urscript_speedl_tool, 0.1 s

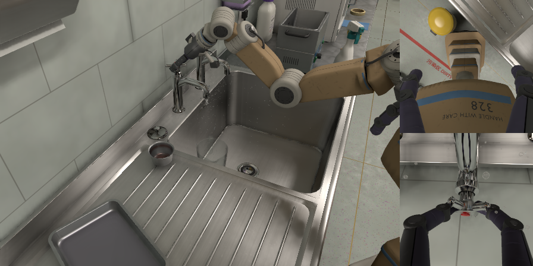R -79 484 953, -59 72 37, -50 3 -86, 20, tips 0 -19 145, 0 17 145. L 314 324 342, 0 100 0, -31 0 95, 126, tips 0 75 146, 0 -74 147. Camera 1560, 0 63 78, 100 1 0

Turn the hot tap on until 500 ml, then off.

speedl(in_tool([0.000, 0.000, 0.000, -0.26, -0.03, -0.68]), a=5) # right
rq_move(244) # right
set_thumb([0.000, 0.000, 0.000]) # right
set_index([0.000, 0.000, 0.000]) # right
speedl(in_tool([0.000, 0.000, 0.000, 0.00, 0.00, 0.00]), a=5) # left
rq_move(0) # left
set_thumb([0.000, 0.000, 0.000]) # left
set_index([0.000, 0.000, 0.000]) # left
